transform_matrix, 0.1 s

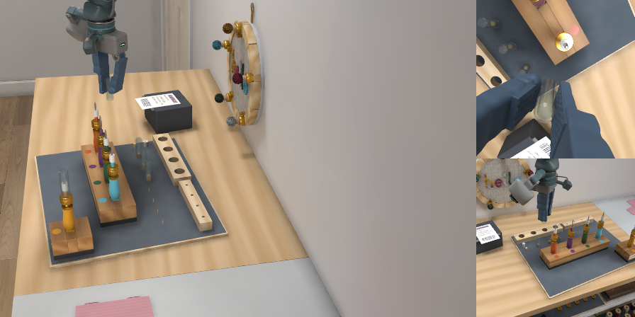R 465 393 209, 1 1 -100, -81 58 0, 16. Base. Camera 625 -1000 822, 11 86 -51, 99 -10 4
matrix: -0.581 -0.814 0.007 0.465 -0.814 0.581 0.010 0.393 -0.012 0.000 -1.000 0.209; gripper: 0.016
base: 0.000 0.000 0.000

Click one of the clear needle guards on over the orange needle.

matrix: -0.582 -0.813 0.000 0.446 -0.813 0.582 0.003 0.372 -0.002 0.002 -1.000 0.225; gripper: 0.000
